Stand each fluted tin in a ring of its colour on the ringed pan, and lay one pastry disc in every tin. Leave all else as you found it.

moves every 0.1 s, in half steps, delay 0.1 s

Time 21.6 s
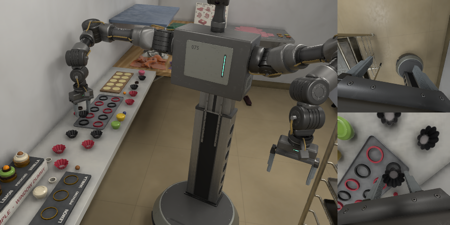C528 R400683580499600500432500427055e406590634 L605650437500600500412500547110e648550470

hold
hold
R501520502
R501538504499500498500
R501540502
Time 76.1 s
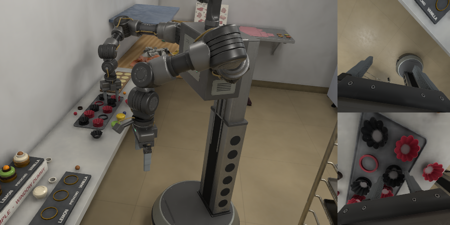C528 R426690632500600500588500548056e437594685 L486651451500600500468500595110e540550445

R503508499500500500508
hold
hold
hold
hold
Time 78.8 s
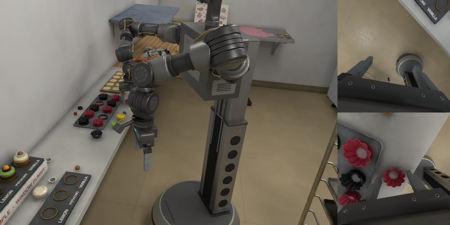C528 R451694642500600500588500548062e443598695 L486651451500600500468500595110e540550445

hold
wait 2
R500476500499500502490e500478500
R496450500
R473432496
R446434492
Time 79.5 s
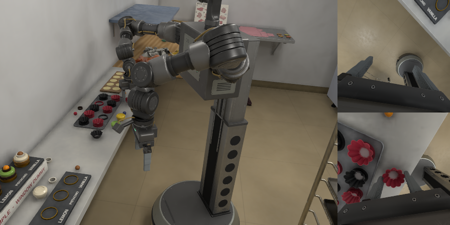C528 R451689641500600499588501548056e443594696 L486650451500600500468500595110e540550445

R417452487
R399474485
R389492482e484486468
R391502483502500501500
R394508485
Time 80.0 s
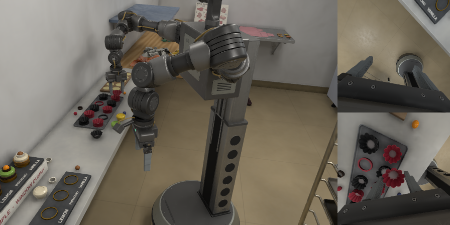C528 R431679638500600500588500548056e441587693 L486651451500600500468500595110e540550445

R403514485
R421520489
R446522492
R470514497
hold
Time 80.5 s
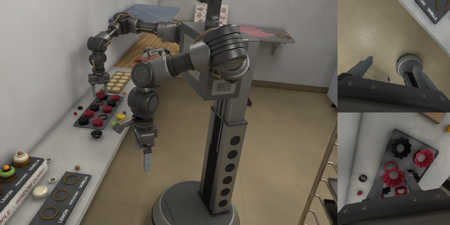C528 R409683635501600500588499548056e436589683 L486651451500600500468500595110e540550445

R500500500
hold
hold
R503522499
R503540499
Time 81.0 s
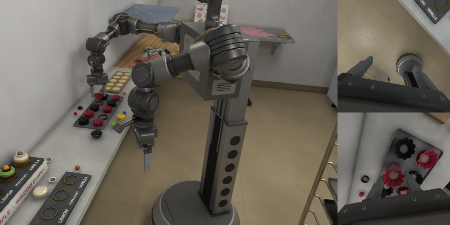C528 R408683635500600500588500548056e436589682 L486651451500600500468500595110e540550445

R504544500
R500532500
R500520500
R500512500500500500510
R502508501500500500508
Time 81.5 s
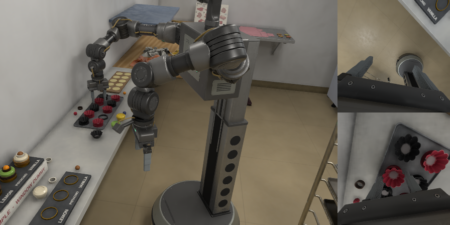C528 R408692635500600500588500548056e436594681 L486651451500600500468500595110e540550445

hold
hold
hold
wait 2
R499472497e501478503 Le500498500
R501448489e499462502 Le500498500
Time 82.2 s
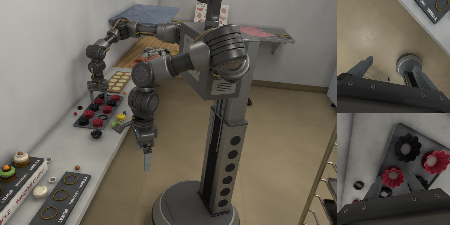C528 R408693635500600500588500548064e436595681 L486651451500600500468500595110e540550445

R507438457e492462480
R517446424500500500507e485470453
R519464396e479480423
R519484387
R520498381
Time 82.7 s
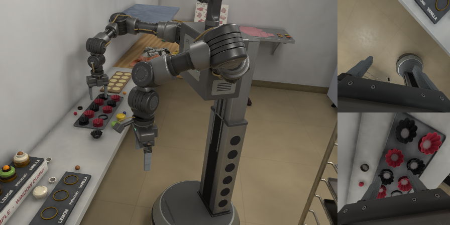C528 R410680622499600500588500548071e433587672 L486650451500600500468500595110e540550445

R520500385e488490396
R522500384e494484388
R522500386
R521498383
R521502383
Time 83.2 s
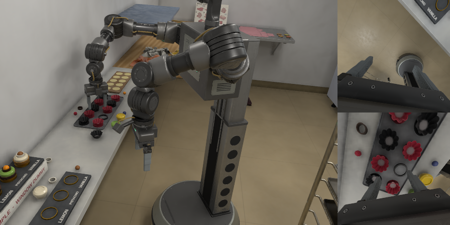C528 R415680592500600500588500548071e431586645 L486650451500600500468500595110e540550445

R520500385
R521502386
R521504388
R520506394
R515510414
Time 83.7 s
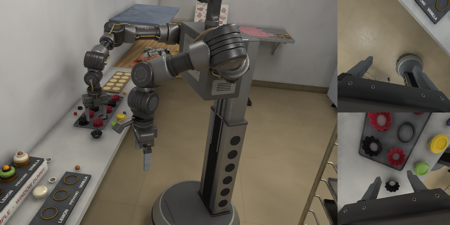C528 R421681563500600500588500548071e436589617 L486651451500600500468500595110e540550445

R510512438
R504508469
hold
R499500502
hold
